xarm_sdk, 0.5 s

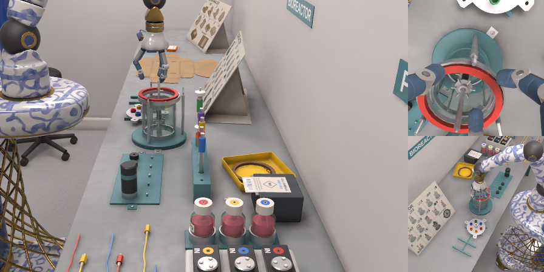R 421 192 208, 0 -1 -100, 97 26 0, 58, tips 0 -45 147, 28 16 147, -30 17 147. Base. Camera 705 -1297 668, -7 91 -41, 100 9 3
arm.set_servo_cartesian([421.1, 192.4, 207.9, 179.8, 0.4, 105.1])
arm.set_gripper_position(349)
arm.move_thumb(0.0, -44.9, 146.5)
arm.move_index(28.3, 16.5, 146.6)
arm.move_middle(-29.5, 16.8, 146.9)
base.move(0.0, 0.0, 0.0)

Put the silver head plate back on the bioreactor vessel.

arm.set_servo_cartesian([401.5, 234.6, 194.1, 180.0, 0.2, 110.8])
arm.set_gripper_position(207)
arm.move_thumb(0.0, -31.4, 145.6)
arm.move_index(17.8, 9.6, 144.6)
arm.move_middle(-17.2, 9.8, 144.9)
base.move(0.2, 0.0, 0.0)
